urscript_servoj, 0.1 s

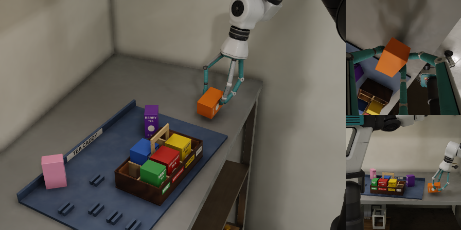R joints 53 115 -112 96 -42 31 -22, 184 -625 61, 23 17 -96, -80 59 -9, 44, tips 0 -54 200, 14 8 200, -13 7 199. Torso joints 453. Base. Camera 445 659 869, -7 -83 -55, -100 9 0
servoj([0.9230, 2.0115, -1.9555, 1.6771, -0.7302, 0.5372, -0.3883])
rq_move(191)
set_thumb([0.000, -0.054, 0.200])
set_index([0.014, 0.008, 0.200])
set_middle([-0.013, 0.007, 0.199])
set_torso([0.453])
set_base([0.000, 0.000, 0.0000])

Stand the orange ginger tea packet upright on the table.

servoj([0.6619, 2.0315, -1.7217, 1.8167, -1.1059, 0.3546, -0.0441])
rq_move(213)
set_thumb([0.000, -0.047, 0.200])
set_index([0.012, 0.002, 0.198])
set_middle([-0.011, 0.003, 0.198])
set_base([0.000, 0.000, -0.0001])
